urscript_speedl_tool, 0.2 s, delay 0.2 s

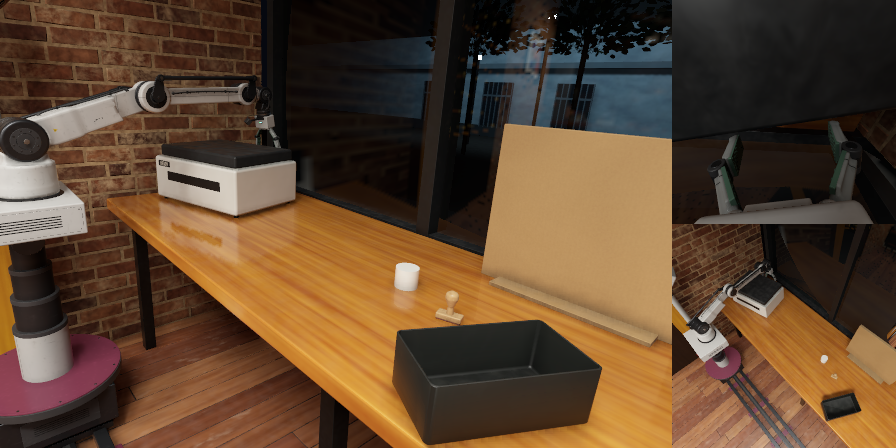R -313 282 2097, 11 98 16, -83 0 56, 113. Base. Camera 519, 1 30 96, 100 -5 0

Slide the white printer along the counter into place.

speedl(in_tool([0.045, -0.009, -0.020, -0.04, 0.01, 0.11]), a=5)
rq_move(26)
set_base([0.000, 0.000, 0.00])
